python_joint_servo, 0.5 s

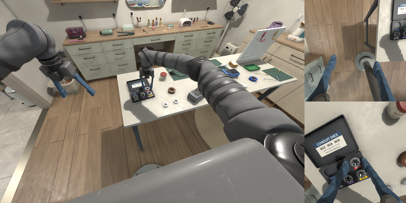R joints 83 17 -96 52 -120 96 -161, 682 -156 43, 0 0 -100, -21 -98 0, 43. L joints 89 45 -75 99 139 -130 89, 536 235 228, 0 0 -100, -21 -98 0, 124. Camera 93 -21 601, 60 -18 -78, -28 -96 0
right.servo_j([1.452, 0.301, -1.669, 0.914, -2.087, 1.668, -2.813])
right.gripper.move(0.043)
left.servo_j([1.548, 0.783, -1.315, 1.726, 2.418, -2.277, 1.559])
left.gripper.move(0.124)

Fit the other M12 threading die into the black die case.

right.servo_j([1.479, 0.609, -1.649, 1.465, -2.162, 1.721, -2.592])
right.gripper.move(0.054)
